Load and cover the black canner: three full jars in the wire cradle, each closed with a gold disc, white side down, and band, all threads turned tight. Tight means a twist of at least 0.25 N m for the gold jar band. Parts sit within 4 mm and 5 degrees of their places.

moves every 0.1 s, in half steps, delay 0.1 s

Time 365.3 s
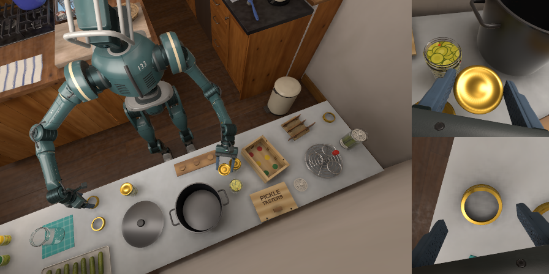C564 R316766285500600500583500443095e293691353 L507749319487563423401500516065e492727431

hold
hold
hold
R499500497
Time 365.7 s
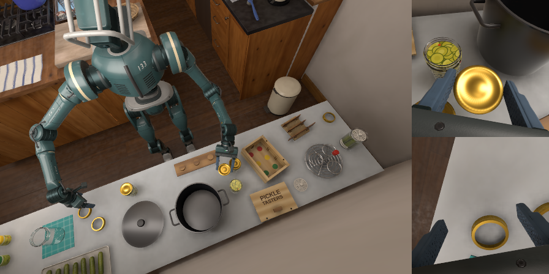C564 R316765285500600500583500444095e293691353 L507749319487563423401500516065e492727431

R492500485
R483500471
R475500460
R471500456
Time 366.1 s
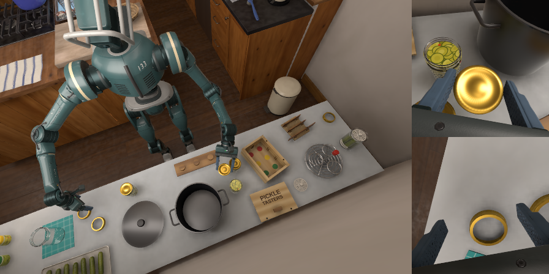C564 R313765279500600500582500443095e296692350 L507749319487563423401500516065e492727431

R475498460
R481498470
R488500485
hold
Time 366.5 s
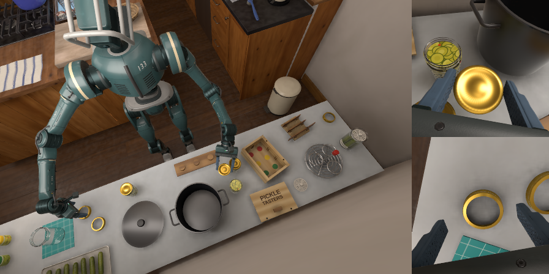C564 R308765273500600500582500443095e302692345 L507749319487563423401500516065e492727431

hold
hold
R498518495 L512502486
R498536490 L523502469
R499546488 L533504454
